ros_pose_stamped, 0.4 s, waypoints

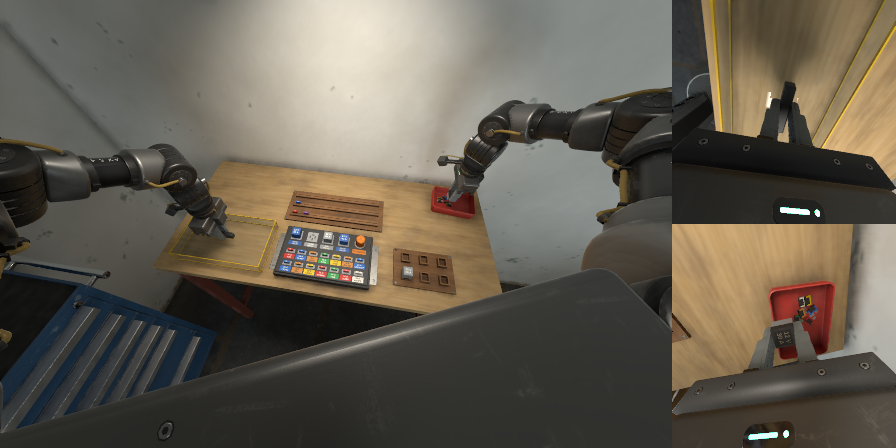R 528 -540 69, 8 -6 -99, 92 -39 10, 27. L 583 249 35, 0 0 -100, 92 -39 0, 13. Base. Head -14 56. Camera 119 -18 659, 54 -14 -83, -24 -97 0
right_pose: {position: {x: 0.5279, y: -0.5404, z: 0.0691}, orientation: {x: 0.833, y: 0.550, z: 0.019, w: 0.048}}
right_gripper: {position: 0.0265}
left_pose: {position: {x: 0.5828, y: 0.2490, z: 0.0353}, orientation: {x: -0.835, y: -0.551, z: 0.000, w: 0.000}}
left_gripper: {position: 0.0133}
base: {forward: 0.0000, left: 0.0000, turn_left: 0.000}
head: {pan: -0.245, tilt: 0.976}

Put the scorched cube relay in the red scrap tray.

right_pose: {position: {x: 0.5290, y: -0.6149, z: 0.0544}, orientation: {x: 0.834, y: 0.550, z: 0.018, w: 0.050}}
right_gripper: {position: 0.0000}
left_pose: {position: {x: 0.5829, y: 0.2492, z: 0.0362}, orientation: {x: -0.835, y: -0.551, z: 0.000, w: 0.000}}
left_gripper: {position: 0.0000}
base: {forward: -0.0001, left: 0.0000, turn_left: 0.000}
